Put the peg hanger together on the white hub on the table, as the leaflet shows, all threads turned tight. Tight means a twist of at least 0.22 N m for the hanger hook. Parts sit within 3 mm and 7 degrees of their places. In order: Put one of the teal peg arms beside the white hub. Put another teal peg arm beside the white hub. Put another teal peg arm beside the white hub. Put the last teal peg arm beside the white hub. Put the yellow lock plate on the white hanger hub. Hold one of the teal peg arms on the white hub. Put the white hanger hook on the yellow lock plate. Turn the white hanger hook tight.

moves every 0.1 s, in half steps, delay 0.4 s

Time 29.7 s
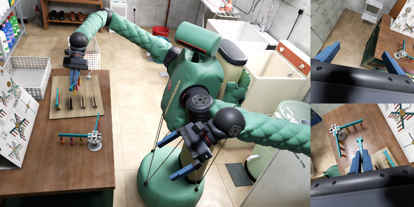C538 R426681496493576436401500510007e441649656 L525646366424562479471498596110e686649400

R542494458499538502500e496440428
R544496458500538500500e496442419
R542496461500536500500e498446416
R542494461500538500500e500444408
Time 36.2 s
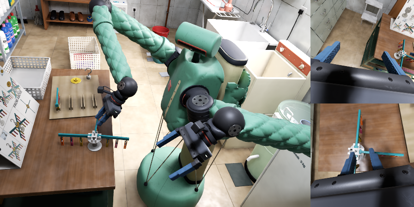C538 R459699459446582480465500594036e444612581 L525646367424562479471498596110e685648400

R449498543508462493500
R451498542508462493500
R451498542508464493500
R451498542508464493500
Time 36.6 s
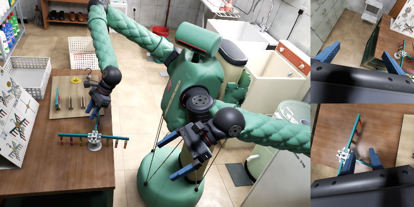C538 R448699467460586470440500580036e438621602 L525646366424562479471498596110e686649400

R450496544510462494500
R450496544510462494500
R450498544509462496500
R450498544511464497500e495530527
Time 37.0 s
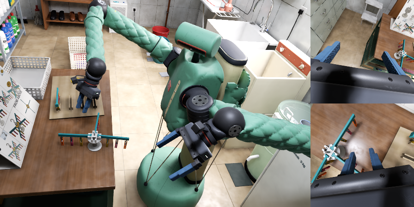C538 R436699476474590466421500561036e436629618 L525646366424562479471498596110e686649400

R450498544511464497500e496526521
R449498546510464498500
R449498548512462499500
R449498546512462499500
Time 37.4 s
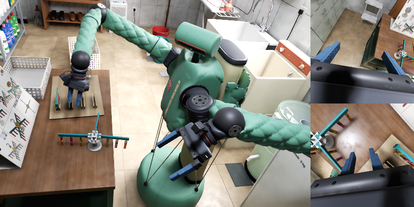C538 R425699485487593467407500536036e435638629 L525646366424562479471498596110e686649400

R449500548511462501500
R450504544511466501500
R455510540511468501500
R463518533508474502500
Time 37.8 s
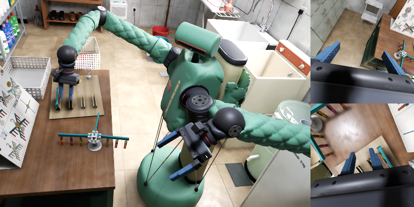C538 R412699495499596474400500505036e434645635 L525646366424562479471498596110e686649400

R476526524505482503500
R489522512504492502500e496510495
R497510505e497500492
hold
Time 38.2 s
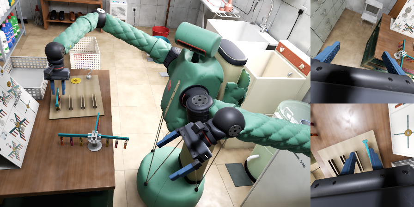C538 R403701503504598480401500483036e433648636 L525646366424562479471498596110e686649400

hold
hold
R501520503500498500500
R502540501
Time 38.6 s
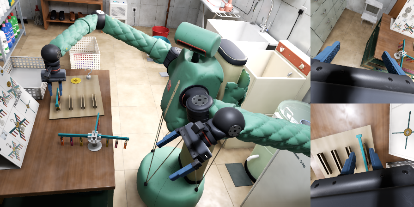C538 R399705506504598483403500475036e433650636 L525646366424562479471498596110e686649400

R504548502
R504536502
R502520501
R502506501
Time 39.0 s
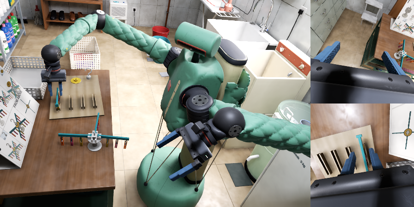C538 R399709506505599484403500474036e432652636 L525646366424562479471498596110e686649400

hold
hold
R501496503500500500464
hold
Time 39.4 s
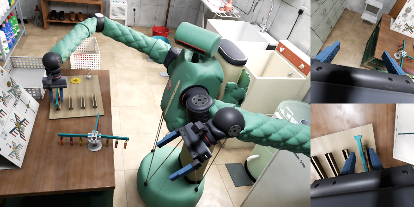C538 R399716506505599484403500474036e432655636 L525646366424562479471498596110e686649400

hold
hold
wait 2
R502494501
R502476501
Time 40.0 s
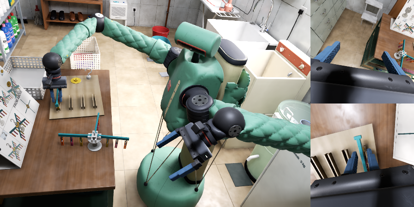C538 R399716506505599484403500474014e432655636 L525646366424562479471498596110e686649400

R501452503
R504424502499498502500e506464492
R507404499500496500500e507460490
R514392491500486500500e506454479
R518400482500476500500
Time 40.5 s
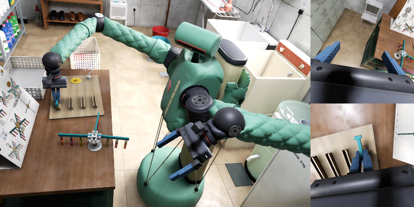C538 R399714505505599484403500474007e432654636 L525646366424562479471498596110e686649400

R524422476500468500500
R528446472500464500500
R529468470500462500500
R529480470500462500500
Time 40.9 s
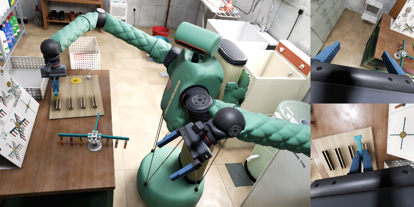C538 R401695504505598483405500469007e434646635 L525646366424562479471498596110e686649400

R531488471500462500500
R531492471500462500500
R531496471498462499500
R531496471500462500500e491506457
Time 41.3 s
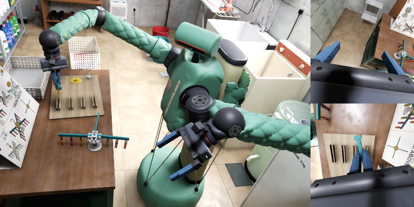C538 R406683498509599485415500447007e433642628 L525646366424562479471498596110e686649400

R528496472500464500500e492502455
R529496470500462500500e492502453
R528498472500462500500
R531496471500462500500
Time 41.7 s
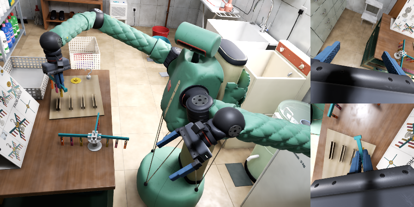C538 R412682491513598489434500425007e431644621 L525646366424562479471498596110e686649400

R529496470500462500500
R529496470500462500500
R528496472500462500500
R530496473500462500500
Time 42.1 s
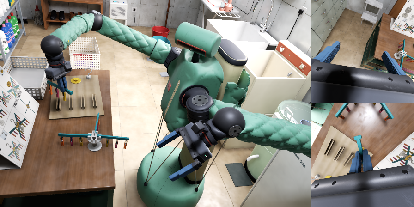C538 R418682485516598493458500409007e430644612 L525646366424562479471498596110e686649400

R528496472500462500500
R529496470500462500500
R529496470500462500500e501502451
R528496472499462502500
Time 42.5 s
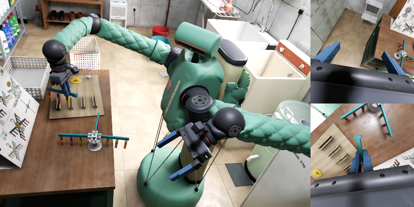C538 R424682478517598498485500401007e429645604 L525646366424562479471498596110e686649400

R528494472497462501500
R527494473500464500500
R527496473500462500500
R529496470500460500500e509482451
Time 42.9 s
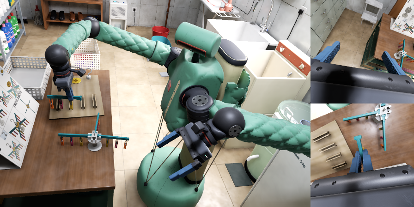C538 R430682471517598503513501401007e428646594 L525646366424562479471498596110e686649400

R529496470500462500500e516464452
R529494470500464500500e514474451
R528498472500462500500e508498450
R525496473499462502500e513484453
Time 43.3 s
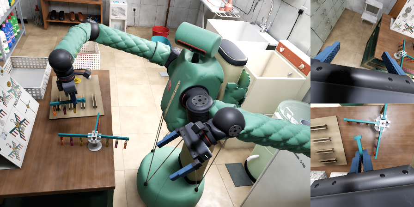C538 R435681465516599507540500408007e429647586 L525646366424562479471498596110e686649400

R526496471499462502500e520468456
R529494470498462499500e517476453
R528494472500462500500
R525496473500464500500
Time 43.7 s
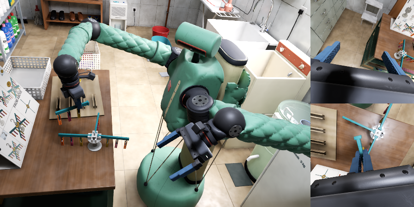C538 R442681457513598512567500426007e432640575 L525646366424562479471498596110e686648400

R526498471500464500500
R526496471500462500500
R529498470499460502500
R527502469499462502500
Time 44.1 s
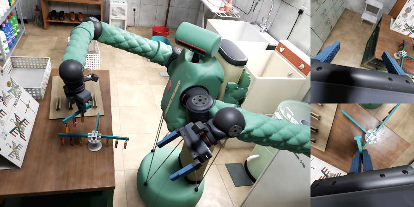C538 R446680451509598515584500445007e434637569 L525646366424562479471498596110e686648400

R527508469500462500500
R526518471500462500500
R524534474500466500500e508522459
R520548479498472499500e505526464
